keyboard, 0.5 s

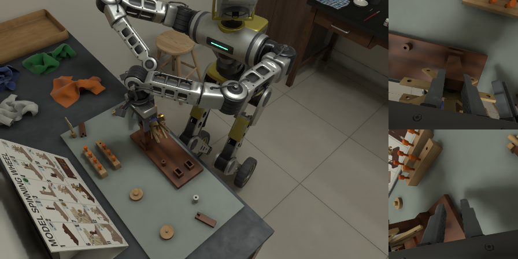R -217 868 781, -32 72 -62, -28 55 79, 24. L -162 793 670, -1 100 -2, -65 1 76, 25. Base. Camera 938, 1 77 64, 100 -2 0

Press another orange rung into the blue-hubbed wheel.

R> a62 r25 s45 i5 e10 l28 L> x25
